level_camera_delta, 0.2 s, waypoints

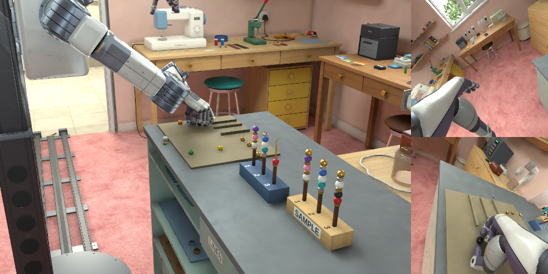R -21 587 1571, 0 100 1, 95 0 -32, 15, tips 17 26 107, 17 68 107, 7 44 74, -10 41 66, -21 39 60. L -164 206 1893, 0 100 0, -79 0 -61, 96, tips 15 12 123, 21 -106 124, 4 -106 125, -13 -107 122, -28 -104 102. Base. Camera 591, 0 37 93, 100 0 0

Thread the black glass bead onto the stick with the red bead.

R500500500500500500493t501505500i501495501m500500499l500500499 L500500500 B500500500
